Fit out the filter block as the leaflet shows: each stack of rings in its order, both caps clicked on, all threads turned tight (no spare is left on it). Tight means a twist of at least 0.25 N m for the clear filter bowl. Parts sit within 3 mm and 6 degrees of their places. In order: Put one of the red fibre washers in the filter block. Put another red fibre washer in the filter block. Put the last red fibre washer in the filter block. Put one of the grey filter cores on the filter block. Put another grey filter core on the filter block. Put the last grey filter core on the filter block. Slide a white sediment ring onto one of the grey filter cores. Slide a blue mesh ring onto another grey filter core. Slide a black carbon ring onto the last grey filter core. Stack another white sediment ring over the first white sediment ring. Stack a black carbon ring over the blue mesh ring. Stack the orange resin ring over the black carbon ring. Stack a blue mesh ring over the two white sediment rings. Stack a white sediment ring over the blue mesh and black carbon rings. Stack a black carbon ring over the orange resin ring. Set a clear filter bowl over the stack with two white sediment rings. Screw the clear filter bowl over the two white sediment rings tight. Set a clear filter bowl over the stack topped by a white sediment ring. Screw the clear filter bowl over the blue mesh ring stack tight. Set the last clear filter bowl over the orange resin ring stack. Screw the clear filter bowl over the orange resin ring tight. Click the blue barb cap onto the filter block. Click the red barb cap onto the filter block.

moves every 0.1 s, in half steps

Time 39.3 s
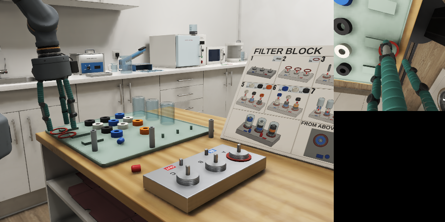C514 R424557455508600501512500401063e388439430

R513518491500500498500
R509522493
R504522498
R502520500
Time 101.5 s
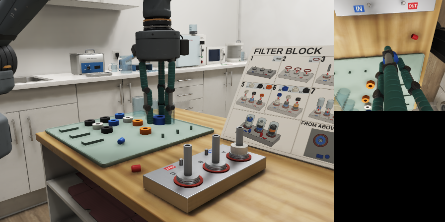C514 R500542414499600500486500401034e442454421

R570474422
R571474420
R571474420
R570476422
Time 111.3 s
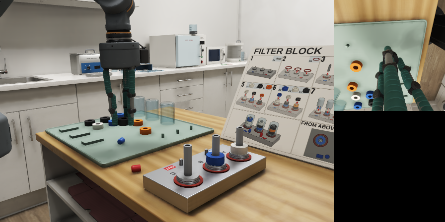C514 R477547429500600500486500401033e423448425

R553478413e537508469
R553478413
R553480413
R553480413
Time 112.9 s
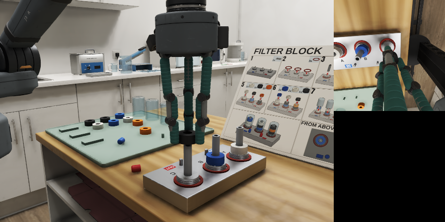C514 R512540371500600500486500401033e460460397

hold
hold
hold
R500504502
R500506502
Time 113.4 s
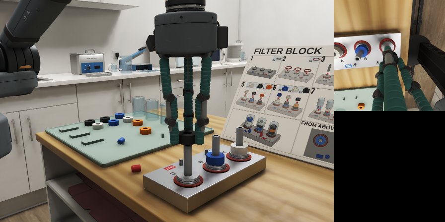C514 R512540371500600500486500401033e459460397

R500508502
R500506502
R500506502
R500506500
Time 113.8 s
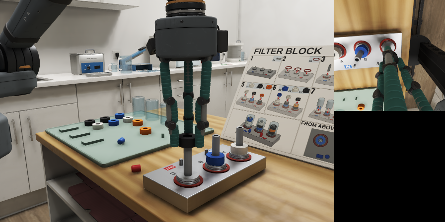C514 R512541372500600500486500401033e460461397

R500506500
R500506500
R500506500
R500504500
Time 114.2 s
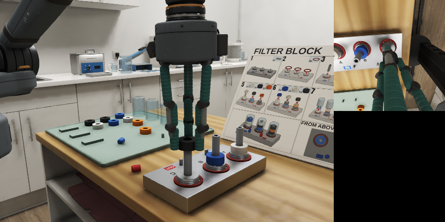C514 R512543372500600500486500401033e460461397

R500502500
hold
hold
R500522500
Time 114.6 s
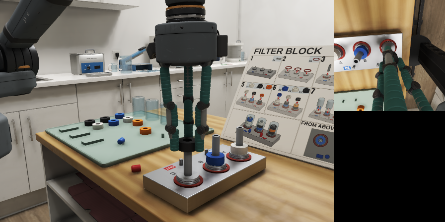C514 R512543372500600500486500401033e460461397

R500544500
R500552500
R500546500
R500534500
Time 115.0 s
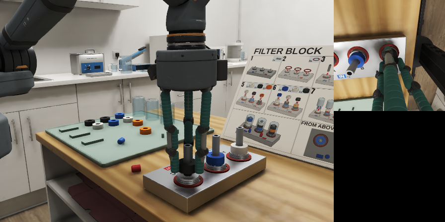C514 R512554372500600500486500401033e461465397

R500520500500500500515
hold
R500502500
hold
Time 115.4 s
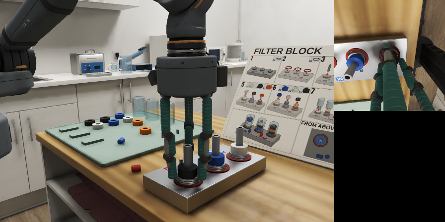C514 R512556372500600500486500401048e461467397

hold
hold
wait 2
R500470500
R498438502
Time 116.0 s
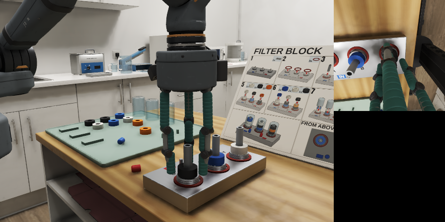C514 R512551372500600500486500401049e461465397

R489422515
R479424534
R461448562
R447480583e440478549
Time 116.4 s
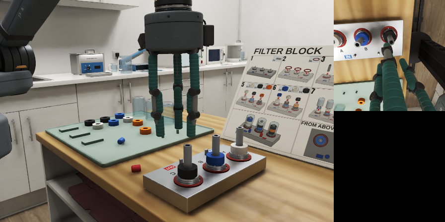C514 R506538381501600500486500401049e454456402

R440500591e432480552
R440506593e434478550
R442510591e440478545
R442512591e439484541
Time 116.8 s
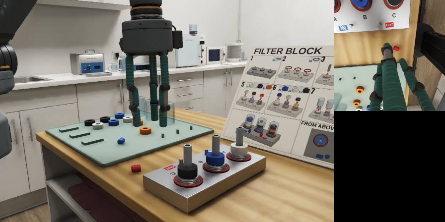C514 R491540404501600500486500401049e435451416

R440510591
R440510593
R442508593
R442510593
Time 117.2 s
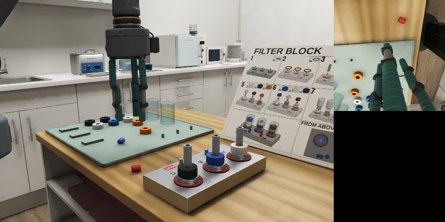C514 R480542422500600499486499401049e426448422

R440510593
R440510591
R442510591
R442510593502500500500
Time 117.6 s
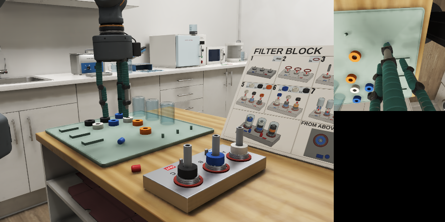C514 R467544442500600499486499401049e415446429

R440510593
R440510591e462506527
R442508591e466510529
R442510591e471508533
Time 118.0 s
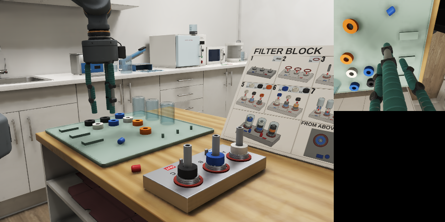C514 R454546462501600499486499401049e407447435

R442514591e477510538
R447520583502500502500e483514536
R461534560e492518529
R479542534e500522518
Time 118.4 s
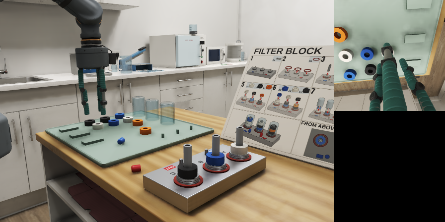C514 R444552477500600499486499401049e404450443

R493528513
R500508502
hold
hold
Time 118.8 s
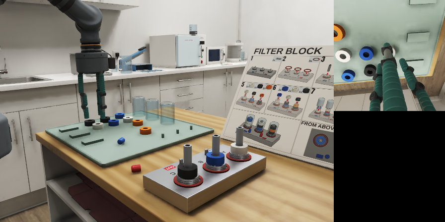C514 R443554478500600500486500401049e404452445

R500520500
R502538500
R502536500
R500524500
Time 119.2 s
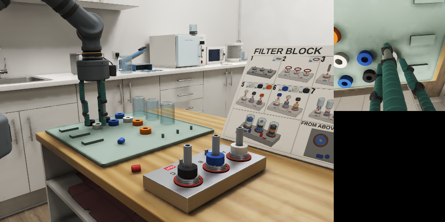C514 R443561478500600500486500401049e406455446

R500518498
R500516498
R500510500
hold
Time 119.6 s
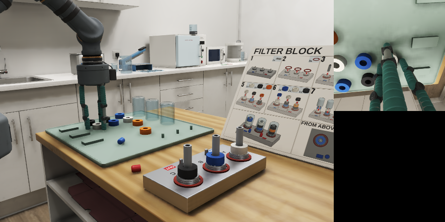C514 R443564478500600500486500401049e407456447

hold
R500500500500500500481
hold
hold
hold
